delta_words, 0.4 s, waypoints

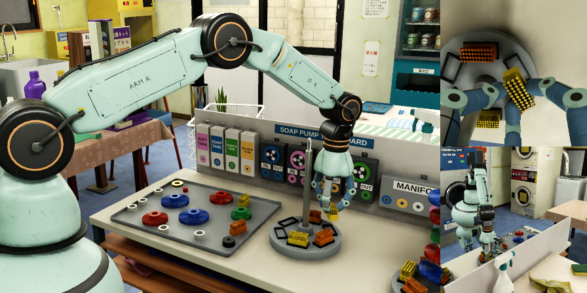R 259 508 1010, -4 100 0, 56 2 -82, 21, tips 0 -16 146, 20 12 147, -14 7 145. Base. Camera 1359, -1 33 95, 100 2 0

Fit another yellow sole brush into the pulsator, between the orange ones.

R left 1 down 26 away 1 tipaway 0 close 15t500503499i491495496m503499498 B500500500
